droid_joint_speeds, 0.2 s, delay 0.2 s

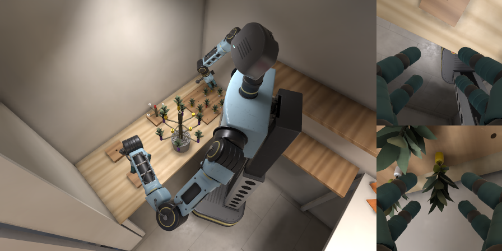R joints 71 74 -124 81 77 -59 66, 275 -562 96, -32 -28 -90, 66 -75 0, 46, tips 19 -31 131, 19 31 131, -19 31 131, -19 -31 131. L joints 31 49 -41 110 57 -100 132, 430 244 244, 0 0 -100, 0 -100 0, 39, tips 19 28 131, 19 -28 131, -19 -28 131, -19 28 131. Torso joints 816. Base. Camera 101 551 1201, 17 -53 -83, -95 -31 1

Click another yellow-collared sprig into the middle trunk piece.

[-0.30, -0.20, 0.02, -0.35, 0.16, 0.26, -0.10, 0.59, 0.000, 0.000, 0.000, 0.000, 0.000, 0.000, 0.000, 0.000, 0.000, 0.000, 0.000, 0.000, 0.00, 0.00, 0.00, 0.01, 0.00, 0.00, 0.00, 0.65, 0.000, 0.000, 0.000, 0.000, 0.000, 0.000, 0.000, 0.000, 0.000, 0.000, 0.000, 0.000, 0.000, 0.000, 0.000, 0.00]
